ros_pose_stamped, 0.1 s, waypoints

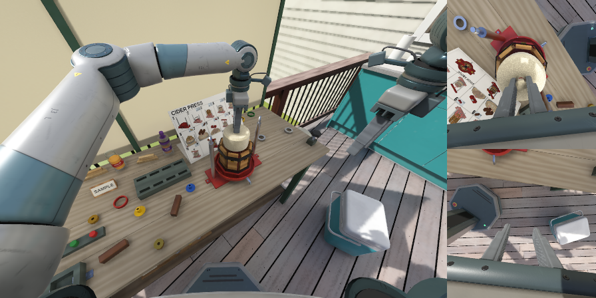R 417 -382 375, 0 1 -100, 50 -87 0, 49. L 625 -66 280, 0 0 -100, -100 -1 0, 21. Base. Head -1 46. Camera 137 -5 665, 69 -1 -72, -2 -100 0
right_pose: {position: {x: 0.4168, y: -0.3817, z: 0.3753}, orientation: {x: -0.966, y: -0.258, z: -0.001, w: 0.002}}
right_gripper: {position: 0.0492}
left_pose: {position: {x: 0.6247, y: -0.0662, z: 0.2800}, orientation: {x: -0.712, y: 0.702, z: 0.002, w: 0.001}}
left_gripper: {position: 0.0207}
base: {forward: 0.0000, left: 0.0000, turn_left: 0.000}
head: {pan: -0.019, tilt: 0.804}

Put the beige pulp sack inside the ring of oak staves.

right_pose: {position: {x: 0.4168, y: -0.3812, z: 0.3754}, orientation: {x: -0.966, y: -0.257, z: -0.002, w: 0.002}}
left_pose: {position: {x: 0.6250, y: -0.0652, z: 0.2399}, orientation: {x: -0.712, y: 0.702, z: 0.002, w: 0.000}}
left_gripper: {position: 0.0005}
base: {forward: 0.0001, left: -0.0004, turn_left: 0.000}
head: {pan: -0.030, tilt: 0.801}
